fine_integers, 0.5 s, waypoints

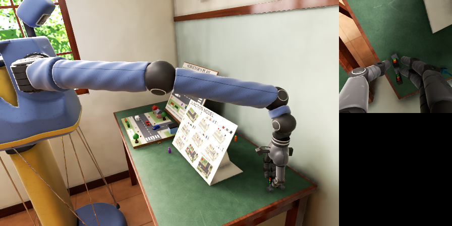R 944 -699 67, 0 6 -100, 40 92 6, 25, tips 0 -24 177, 15 23 178, -15 23 178. Base. Camera 384 -1256 702, 23 89 -39, 95 -29 -10
94420,-69854,6654,-6329,-30588,-935,2500,0,-2445,17661,1517,2307,17820,-1517,2303,17776,0,0,0

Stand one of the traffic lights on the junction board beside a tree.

94332,-69878,6687,-6344,-30613,-934,1442,0,-1853,17661,1517,1807,17820,-1517,1903,17776,1,0,0
